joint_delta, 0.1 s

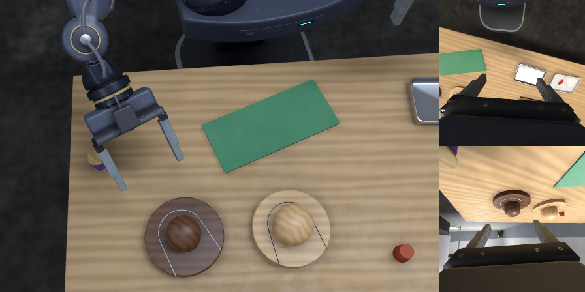R joints 12 10 -16 103 -127 -31 89, 545 -366 965, 78 23 -59, -29 96 0, 93. L joints -31 16 -5 77 -17 96 25, 424 134 1076, 0 0 -100, 0 100 0, 110. Torso joints 397. Camera 835 -328 1716, -37 10 -92, 23 97 1

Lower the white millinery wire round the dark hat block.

R499493496502491494507500
